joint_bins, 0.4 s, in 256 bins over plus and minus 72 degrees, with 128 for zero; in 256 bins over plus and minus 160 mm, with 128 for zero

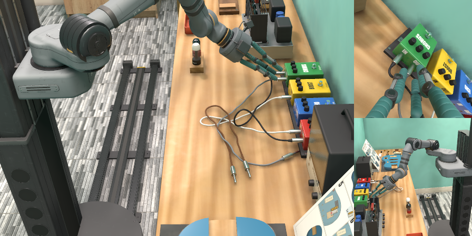R joints 39 -83 67 84 83 -43 67, 715 187 63, 78 -3 -62, 62 -4 78, 24. Torso joints 798. Base. Camera 497 -1173 884, -7 80 -59, 100 4 -6

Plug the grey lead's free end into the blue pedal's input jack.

155 111 116 138 110 137 127 48 129 128 128 128
